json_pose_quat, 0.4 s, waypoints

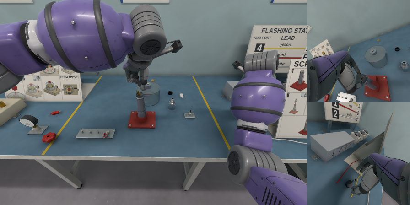R 575 -414 86, 0 0 -100, 17 -99 0, 54, tips 15 13 124, 24 81 125, 6 81 125, -10 40 66. L 570 52 177, 0 0 -100, -87 -49 0, 0, tips 18 -36 106, 19 -55 108, 7 -44 69, -10 -41 60. Base. Head 0 40. Camera 203 0 418, 77 0 -64, 0 -100 0
{"right": {"position": [0.575, -0.414, 0.086], "rotation": [0.002, -0.997, -0.083, -0.002], "gripper": 0.054, "thumb": [0.015, 0.013, 0.124], "index": [0.024, 0.081, 0.125], "middle": [0.006, 0.081, 0.125], "ring": [-0.010, 0.040, 0.066]}, "left": {"position": [0.570, 0.052, 0.177], "rotation": [0.001, 0.863, -0.504, -0.002], "gripper": 0.000, "thumb": [0.018, -0.036, 0.106], "index": [0.019, -0.055, 0.108], "middle": [0.007, -0.044, 0.069], "ring": [-0.010, -0.041, 0.060]}, "base": [0.000, 0.000, 0.000], "head": [0.002, 0.699]}

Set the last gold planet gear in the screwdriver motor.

{"right": {"thumb": [0.015, 0.012, 0.124], "middle": [0.006, 0.082, 0.125]}, "left": {"position": [0.570, 0.052, 0.175], "rotation": [0.001, 0.862, -0.506, 0.000], "thumb": [0.018, -0.038, 0.105], "index": [0.019, -0.054, 0.106]}, "head": [0.000, 0.699]}
